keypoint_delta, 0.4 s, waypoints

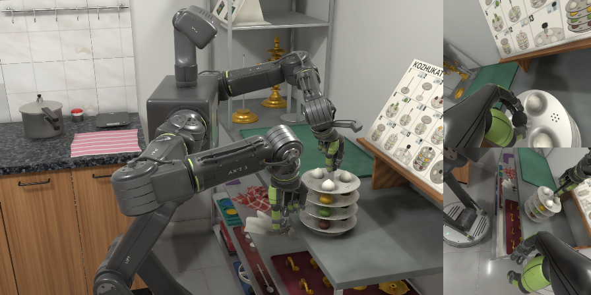R 121 578 974, -9 97 -21, 33 23 91, 18, tips 15 31 124, 23 63 126, 6 63 125, -10 40 66, -21 39 60. L 317 593 1327, 0 100 3, -54 3 -84, 24, tips 15 -28 124, 24 -65 125, 6 -67 125, -10 -40 61, -21 -40 56. Base. Camera 800, 0 37 93, 100 1 0

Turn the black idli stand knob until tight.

R500500500501501505498499497t500501500m500500500r500500500l500500500 L495501501499500528509501463t501489497i499507497m500508498r500499495l500499497 B500500500
